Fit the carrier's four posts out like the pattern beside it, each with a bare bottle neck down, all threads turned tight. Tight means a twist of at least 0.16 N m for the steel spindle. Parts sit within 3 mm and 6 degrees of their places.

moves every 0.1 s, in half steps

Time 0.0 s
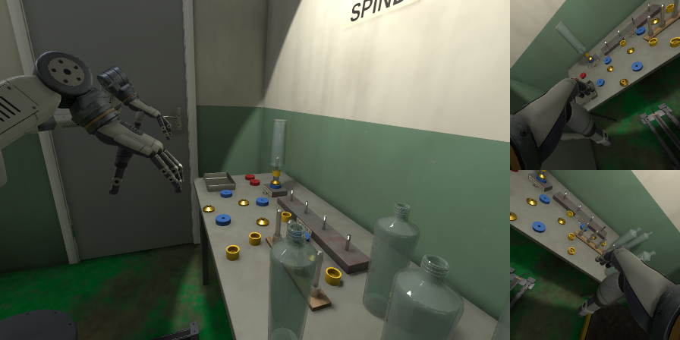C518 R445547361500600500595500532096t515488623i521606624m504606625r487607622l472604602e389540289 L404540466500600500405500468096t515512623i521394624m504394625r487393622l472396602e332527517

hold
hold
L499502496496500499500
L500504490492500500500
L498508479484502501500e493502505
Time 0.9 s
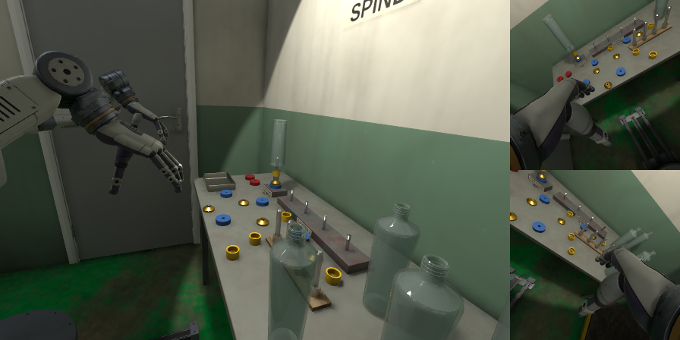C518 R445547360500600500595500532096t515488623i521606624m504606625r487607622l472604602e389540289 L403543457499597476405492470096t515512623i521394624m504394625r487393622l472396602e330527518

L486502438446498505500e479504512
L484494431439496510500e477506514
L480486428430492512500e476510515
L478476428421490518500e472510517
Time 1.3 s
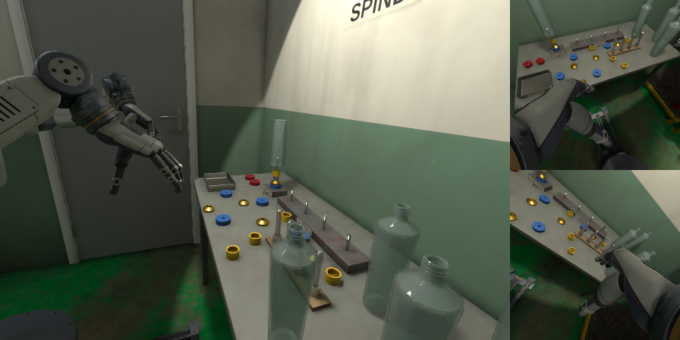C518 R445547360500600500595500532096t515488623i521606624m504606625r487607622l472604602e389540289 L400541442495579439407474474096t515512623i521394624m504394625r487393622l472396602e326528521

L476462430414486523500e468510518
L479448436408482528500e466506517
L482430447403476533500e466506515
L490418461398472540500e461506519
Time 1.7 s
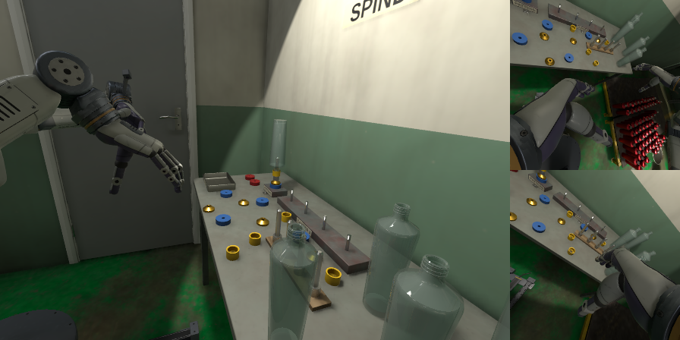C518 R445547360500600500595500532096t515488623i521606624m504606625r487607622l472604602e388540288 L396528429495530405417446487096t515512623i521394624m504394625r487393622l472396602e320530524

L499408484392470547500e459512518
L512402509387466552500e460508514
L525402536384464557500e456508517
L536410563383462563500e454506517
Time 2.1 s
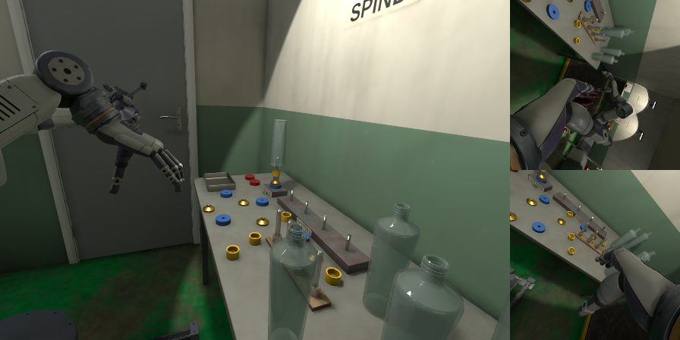C518 R445547361500600500595500532096t515488623i521606624m504606625r487607622l472604602e389540289 L399510430514469406436424515096t515512623i521394624m504394625r487393622l472396602e312531527

L547426587380460567500e456508513
L554440605377460570500e461508510
L553464607372464573500
L549484596368470577500
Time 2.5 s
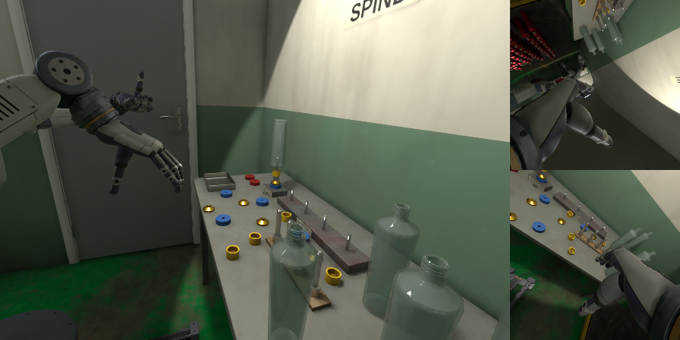C518 R445547361500600500595500532096t515488623i521606624m504606625r487607622l472604602e388539288 L411496453563428470463438569096t515512623i521394624m504394625r487393622l472396602e305532529

L547500579365478578500e500492502
L542516562367482579500e513490499
L537538549370484577500e519494496
L529556539376482576500e522488494
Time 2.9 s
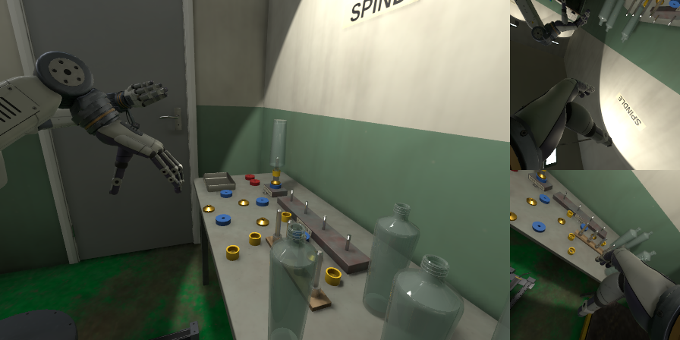C518 R445547361500600500595500532096t515488623i521606624m504606625r487607622l472604602e389541289 L420501467591469528470496595096t515512623i521394624m504394625r487393622l472396602e306530528

L516574530380478575500e521490496
Re500500500 L504588519389474573500e520488494
Re502504502 L490596508397472573500e518488493
Re502504502 L477596501406468570500e515486495
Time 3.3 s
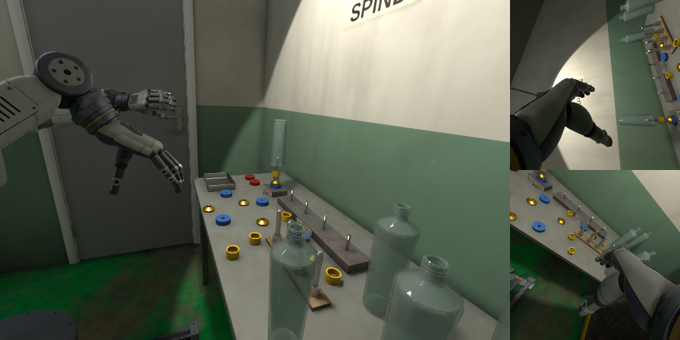C518 R445547360500600500595500532096t515488623i521606624m504606625r487607622l472604602e389540289 L420521471583538540446540574096t515512623i521394624m504394625r487393622l472396602e310528527

Re502502502 L463592500412462568500e513488497
L452584506421456565500e509486496
L444574513430452561500e502492500
L439560520438448554500e496488501
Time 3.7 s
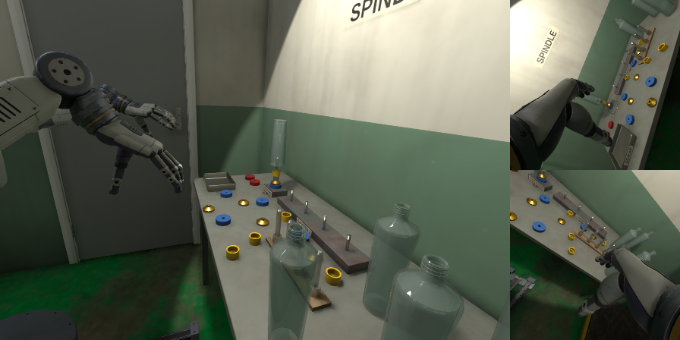C518 R445547360500600500595500532096t515488623i521606624m504606625r487607622l472604602e389541289 L409538471548584527413539532096t515512623i521394624m504394625r487393622l472396602e311526527

L437548526447448548500
L439536528457448542500
L443526529464452535500
L448520526471456531500
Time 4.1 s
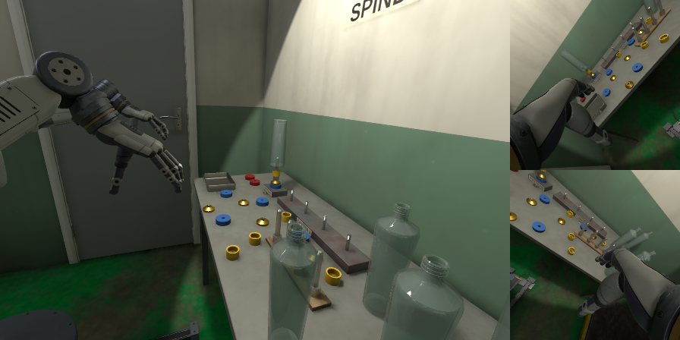C518 R445547360500600500595500532096t515488623i521606624m504606625r487607622l472604602e389541289 L397545476517598512402518492096t515512623i521394624m504394625r487393622l472396602e309525527

L454514523476462526500
L461510519481468523500
L469508514486476518500
L476504509491482512500
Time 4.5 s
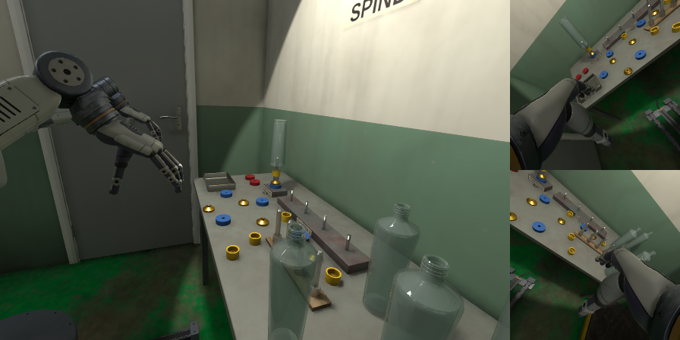C518 R445547361500600500595500532096t515488623i521606624m504606625r487607622l472604602e389541289 L389547479503600501404503472096t515512623i521394624m504394625r487393622l472396602e307524528

L484502507496488507500
L491500502499494504500
L498500502500498502500
L500500500
hold
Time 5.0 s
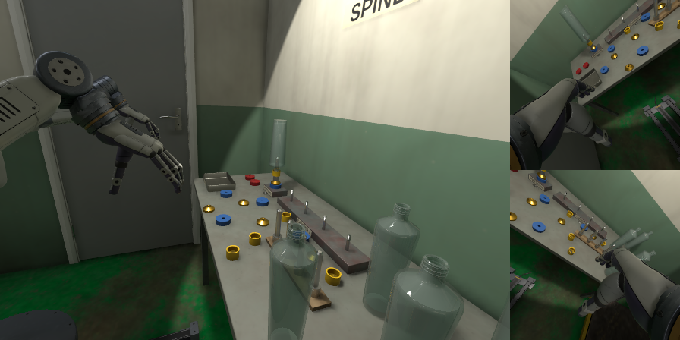C518 R445547361500600500595500532096t515488623i521606624m504606625r487607622l472604602e389541289 L387547479500600500405500468096t515512623i521394624m504394625r487393622l472396602e307524528

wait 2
R500500502502500500500
R497502505504502503500
R494502511509502506500e497496495
R490504516515504507500e495492493
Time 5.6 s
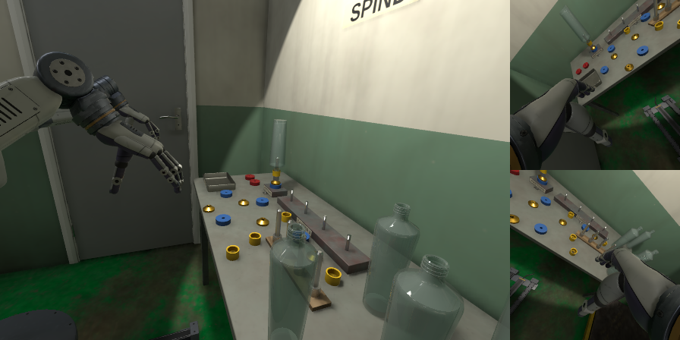C518 R444547362498600504595501531096t515488623i521606624m504606625r487607622l472604602e389541289 L387547479500600500405500468096t515512623i521394624m504394625r487393622l472396602e307524528

R487502522520506510500e494492491
R484504529525510516500e495498493
R480502535531512519500e495500495
R478502538536514524500e493502492
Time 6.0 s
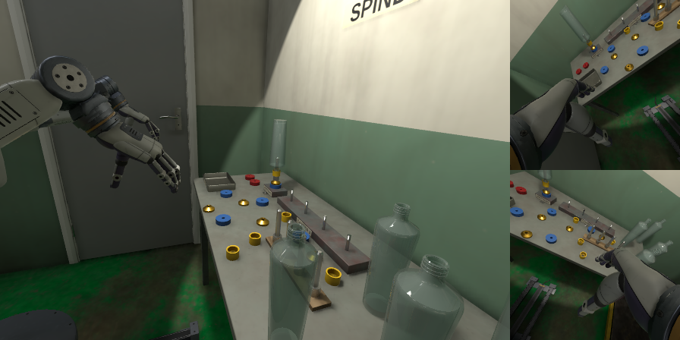C518 R441548368489597521597506526096t515488623i521606624m504606625r487607622l472604602e388540288 L387547479500600500405500468096t515512623i521394624m504394625r487393622l472396602e307524528

R473498541539516529500e493502492
R468494544544518534500e492500490
R465490548547522540500e492498490
R465484550549524547500e491492486
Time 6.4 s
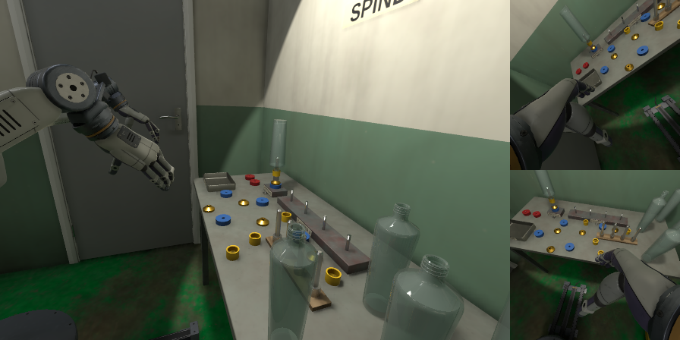C518 R434546378472583549596522517096t515488623i521606624m504606625r487607622l472604602e386540286 L387547479500600500405500468096t515512623i521394624m504394625r487393622l472396602e307523528

R463478550552528554500e490494488
R466468546553530560500e489496485
R466460544555534569500e487498485
R471454539555536577500e487498485
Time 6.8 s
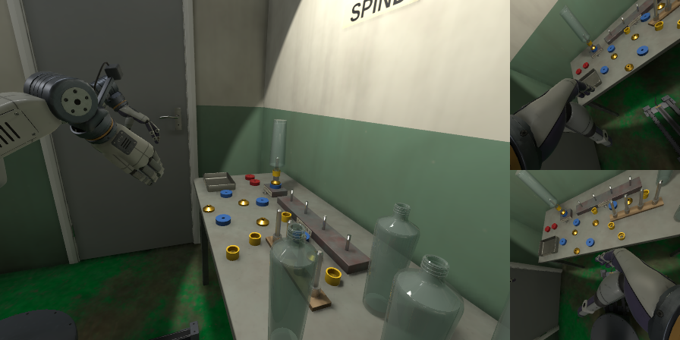C518 R427538388459546579583554512096t515488623i521606624m504606625r487607622l472604602e385539283 L387547479500600500405500468096t515512623i521394624m504394625r487393622l472396602e307524528

R477448534556540585500e483498482
R484444529556540593500e483498482
R494440521554540601500e485494483
R506438511553540609500e485492483
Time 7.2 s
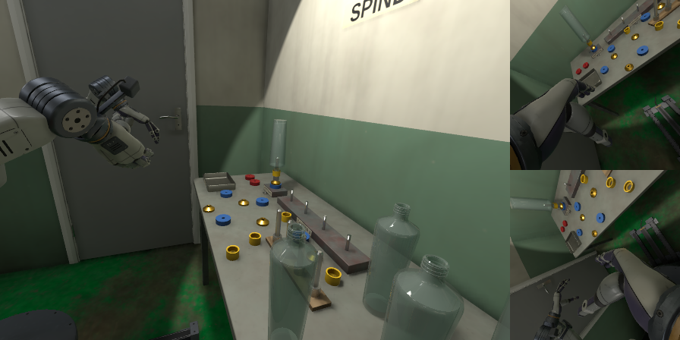C518 R425526394471491595542588521096t515488623i521606624m504606625r487607622l472604602e382538280 L387548479500600500405500468096t515512623i521394624m504394625r487393622l472396602e307524528

R518438504552538615500e483496482
R527440496552538621500e481496482
R535446487553536628500e483496484
R548448477556534634500e481496482
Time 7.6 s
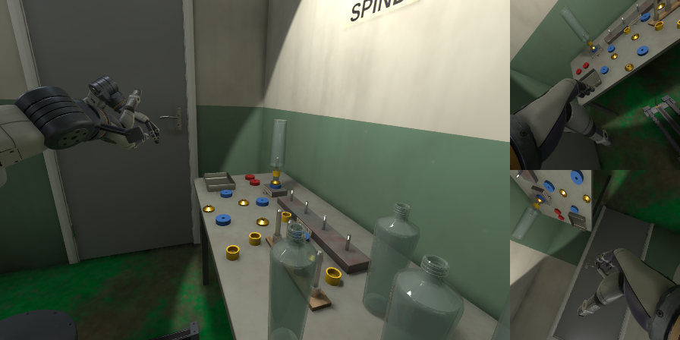C518 R432513392519454587477584549096t515488623i521606624m504606625r487607622l472604602e379537277 L387547479500600500405500468096t515512623i521394624m504394625r487393622l472396602e307523528

R557452471561530637500e481494482
R567458465567530641500
R572464460571530641500
R574470456572530636500
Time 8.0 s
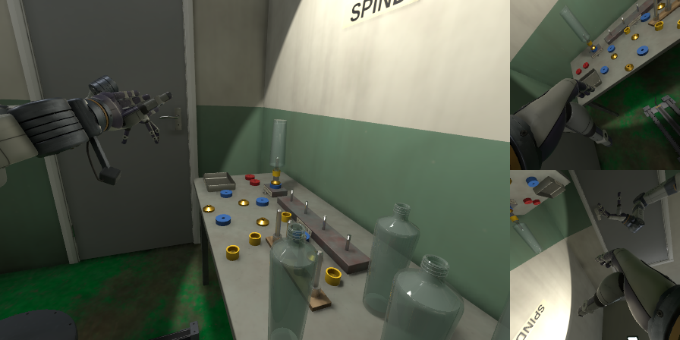C518 R447506384574467559442513580096t515488623i521606624m504606625r487607622l472604602e376536275 L387547479500600500405500468096t515512623i521394624m504394625r487393622l472396602e307524528

R570480457572532625500
R563492460567534610500
R552504464559534600500
R542516466551534590500e502486500
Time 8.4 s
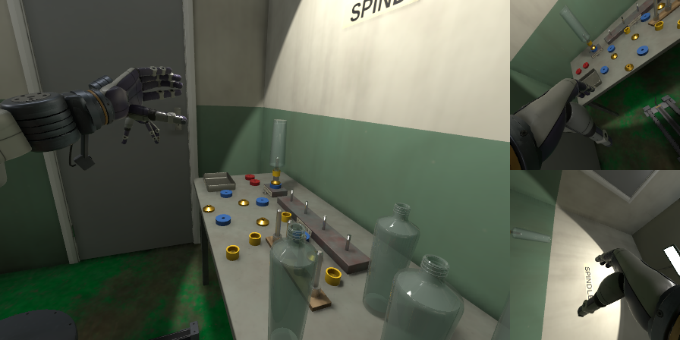C518 R459506376593511535476446581096t515488623i521606624m504606625r487607622l472604602e375533274 L387547479500600500405500468096t515512623i521394624m504394625r487393622l472396602e307524528

R528528471540534584500e505486503
R516544475534532581500
R503552478529532578500
R490560480523532574500
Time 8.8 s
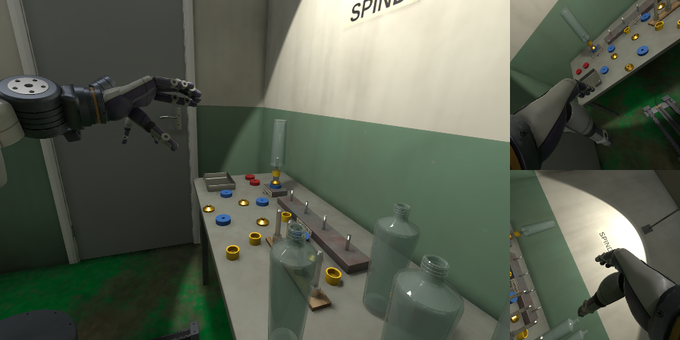C518 R462516371583552523526430567096t515488623i521606624m504606625r487607622l472604602e376531274 L387547479500600500405500468096t515512623i521394624m504394625r487393622l472396602e307524528

R477562481518530569500
R469566481514528568500e504486501
R459566481509526565500e504486503
R453562482506524560500e504484503 Le500500500
